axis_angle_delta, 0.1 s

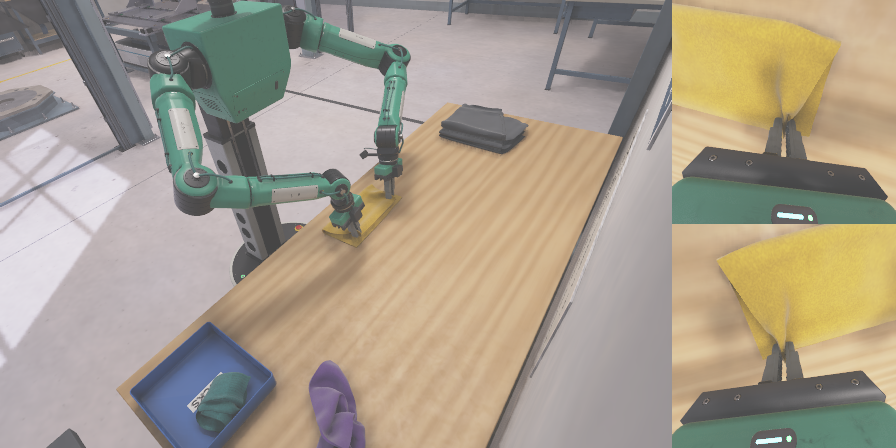R 586 -100 834, 15 18 -97, 1 98 19, 7. L 574 120 833, 15 -18 -97, 1 98 -18, 7. Base. Camera 1137 -764 1646, -52 54 -67, 78 62 -10

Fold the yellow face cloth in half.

right position: 0.1 0.0 -0.2; rotation: -0.93 -0.02 0.36 0.1; gripper: 0.8
left position: 0.1 0.1 -0.2; rotation: 0.90 0.17 0.39 0.1; gripper: 0.7
base: 0.0 0.0 0.0
